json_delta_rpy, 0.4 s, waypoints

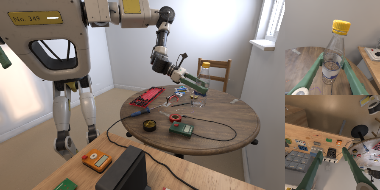R 438 -73 373, 37 33 -87, -88 43 -21, 70. L 464 719 172, 63 65 -42, 71 -71 -3, 53. Camera 991 287 415, -90 21 -39, 25 96 -7

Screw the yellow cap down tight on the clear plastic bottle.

{"right": {"position": {"x": -0.1, "y": 0.0, "z": 0.0}}, "left": {"position": {"x": 3.4, "y": 138.7, "z": -19.3}, "rotation": {"roll": 2.0, "pitch": -4.2, "yaw": 10.7}, "grip": 0.41}}
